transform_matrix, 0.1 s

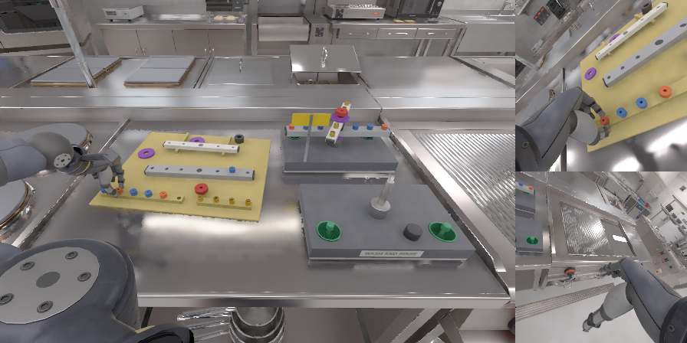R 458 -329 350, 0 0 -100, 100 0 0, 96, tips 15 -12 123, 21 106 124, 4 106 125, -13 107 122, -28 104 102. L 235 666 35, 0 0 -100, -76 -65 0, 9, tips 15 -29 124, 15 -61 126, 7 -43 74, -10 -40 66, -21 -39 59. Base. Head 41 39. Camera 114 56 501, 58 51 -64, 66 -75 0
right matrix: 0.000 1.000 0.000 0.458 1.000 0.000 0.001 -0.329 0.001 0.000 -1.000 0.350; gripper: 0.096; thumb: 0.015 -0.012 0.123; index: 0.021 0.106 0.124; middle: 0.004 0.106 0.125; ring: -0.013 0.107 0.122; little: -0.028 0.104 0.102
left matrix: 0.652 -0.758 -0.001 0.235 -0.758 -0.652 0.001 0.666 -0.001 0.000 -1.000 0.035; gripper: 0.009; thumb: 0.015 -0.029 0.124; index: 0.015 -0.061 0.126; middle: 0.007 -0.043 0.074; ring: -0.010 -0.040 0.066; little: -0.021 -0.039 0.059
base: 0.000 0.000 0.000
head: 0.723 0.689

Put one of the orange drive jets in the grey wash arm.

right matrix: 0.000 1.000 0.000 0.458 1.000 0.000 0.000 -0.329 0.000 0.000 -1.000 0.350
left matrix: 0.652 -0.758 -0.002 0.235 -0.758 -0.652 0.001 0.666 -0.002 0.001 -1.000 0.035; gripper: 0.003; thumb: 0.015 -0.032 0.124; index: 0.016 -0.056 0.126; middle: 0.006 -0.044 0.075; little: -0.022 -0.039 0.059
